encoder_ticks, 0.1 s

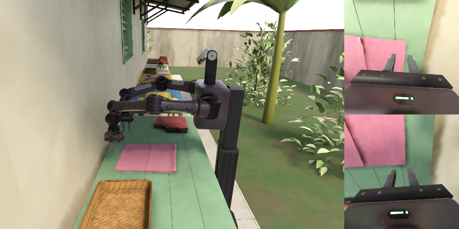R joints 96 11 -116 47 -77 22 37, 628 -156 939, -3 0 -100, 100 0 -3, 32. L joints 96 11 -116 48 -77 22 38, 626 157 939, -4 1 -100, 100 1 -4, 33. Torso joints 758. Base. Camera 272 1325 1625, 1 -94 -35, -100 -2 3
3140,2174,727,2585,1177,2298,2467,32,3144,2176,723,2591,1176,2300,2476,33,758,0,0,2048

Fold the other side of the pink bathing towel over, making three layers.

3138,2177,740,2585,1168,2289,2463,32,3142,2177,732,2588,1169,2293,2471,33,735,0,0,2048
